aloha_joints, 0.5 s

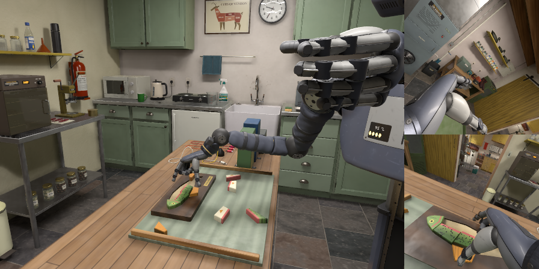R joints -31 31 47 106 45 -55 27, 345 -595 898, 30 18 -94, 66 -75 7, 64, tips 15 -7 124, 15 100 125, 6 44 74, -10 41 66, -22 39 60. L joints 57 14 -32 128 -2 -95 129, 572 78 1370, 77 -63 -1, -63 -77 12, 96, tips 15 12 123, 21 -106 124, 4 -106 125, -13 -107 122, -28 -104 102. Torso joints 774. Base. Camera 826 288 1358, -51 -82 -26, -85 53 1
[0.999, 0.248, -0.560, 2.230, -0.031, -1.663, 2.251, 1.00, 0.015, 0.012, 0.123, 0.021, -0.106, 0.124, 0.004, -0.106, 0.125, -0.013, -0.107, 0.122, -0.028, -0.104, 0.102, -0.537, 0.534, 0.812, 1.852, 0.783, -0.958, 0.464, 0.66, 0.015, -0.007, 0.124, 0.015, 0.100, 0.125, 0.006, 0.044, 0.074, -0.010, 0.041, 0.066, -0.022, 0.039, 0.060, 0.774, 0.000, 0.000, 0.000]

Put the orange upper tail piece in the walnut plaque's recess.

[0.999, 0.248, -0.559, 2.231, -0.030, -1.663, 2.251, 1.00, 0.015, 0.012, 0.123, 0.021, -0.106, 0.124, 0.004, -0.106, 0.125, -0.013, -0.107, 0.122, -0.028, -0.104, 0.102, -0.361, 0.473, 0.660, 1.936, 0.570, -1.047, 0.686, 0.41, 0.015, 0.012, 0.124, 0.015, 0.082, 0.125, 0.006, 0.044, 0.074, -0.010, 0.041, 0.066, -0.021, 0.039, 0.060, 0.774, 0.000, 0.000, 0.000]
